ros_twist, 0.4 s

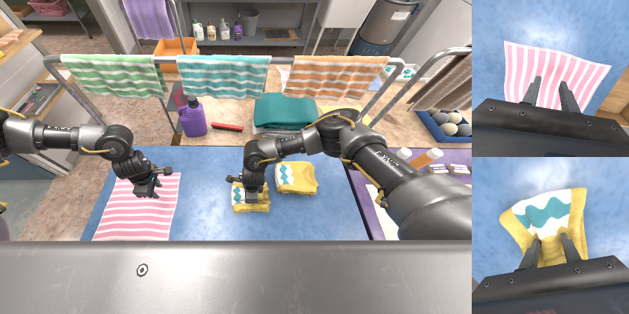R 383 -59 881, 1 0 -100, 100 -1 1, 41. L 377 309 962, 0 0 -100, -100 2 0, 36. Base. Head 0 58. Camera 118 0 1626, 53 0 -85, 0 -100 0

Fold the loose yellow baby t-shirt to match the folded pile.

right_twist: {linear: {x: 0.000, y: 0.002, z: 0.001}, angular: {x: 0.00, y: 0.01, z: 0.00}}
right_gripper: {position: 0.035}
left_twist: {linear: {x: 0.000, y: 0.000, z: 0.000}, angular: {x: 0.00, y: 0.00, z: 0.00}}
left_gripper: {position: 0.036}
cmd_vel: {linear: {x: 0.000, y: 0.000}, angular: {z: 0.000}}
head: {pan: 0.00, tilt: 0.00}
